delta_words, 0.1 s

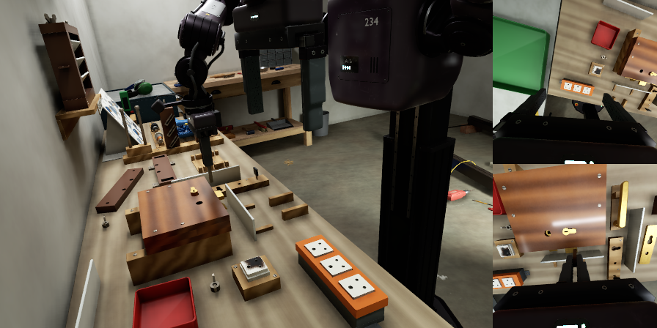R -123 270 729, 1 100 1, -33 0 94, 7. L 32 91 392, 0 100 0, -49 0 87, 110. Base. Camera 445, -4 37 93, 99 11 0

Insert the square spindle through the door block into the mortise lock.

R left 13 up 4 near 42 tipnear 1 tipleft 1 close 7 L right 1 near 1 tipaway 0 B500500500
